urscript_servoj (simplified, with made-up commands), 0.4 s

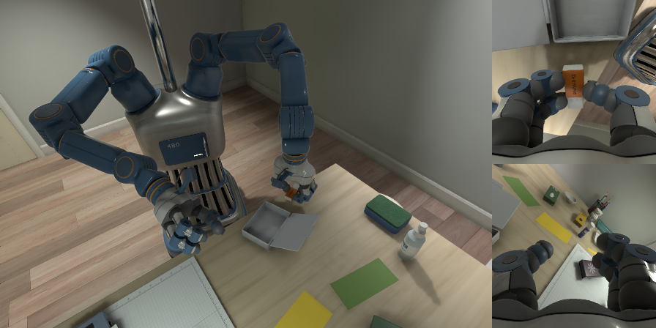R joints 28 85 70 76 38 -17 -75, 745 24 159, 79 55 -26, 59 -59 56, 50, tips 0 -37 116, 15 36 118, -15 35 118. L joints 29 64 45 61 116 -74 -121, 615 272 58, 2 2 -100, -77 -63 -3, 17, tips 0 21 107, 15 -19 109, -15 -19 109. Torso joints 74. Camera 1069 47 608, -73 16 -67, 27 96 -6
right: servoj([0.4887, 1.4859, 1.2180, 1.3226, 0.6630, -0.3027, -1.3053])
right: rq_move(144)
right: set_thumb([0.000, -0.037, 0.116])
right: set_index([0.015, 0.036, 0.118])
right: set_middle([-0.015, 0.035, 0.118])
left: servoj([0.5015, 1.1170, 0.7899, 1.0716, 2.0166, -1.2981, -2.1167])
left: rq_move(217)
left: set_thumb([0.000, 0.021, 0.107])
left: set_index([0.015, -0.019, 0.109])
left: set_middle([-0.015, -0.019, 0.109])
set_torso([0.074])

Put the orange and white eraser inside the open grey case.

right: set_index([0.015, 0.035, 0.118])
right: set_middle([-0.015, 0.036, 0.118])
left: servoj([0.4172, 1.1528, 0.7544, 0.9830, 2.0411, -1.3262, -1.8231])
left: rq_move(250)
left: set_thumb([0.000, 0.017, 0.106])
left: set_index([0.015, -0.016, 0.108])
left: set_middle([-0.015, -0.016, 0.108])
